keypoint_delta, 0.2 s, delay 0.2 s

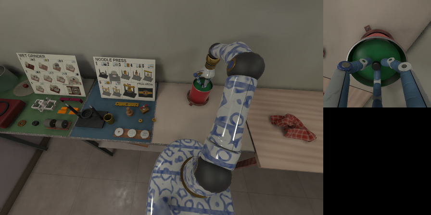R 284 646 595, 0 100 -1, 12 1 99, 25, tips 0 -23 146, 16 10 146, -17 10 146. Base. Head 5 58. Camera 795, 0 85 53, 100 0 0

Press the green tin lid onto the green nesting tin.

R500500500497500475503501526t500492500i517508500m490506500 B500500500
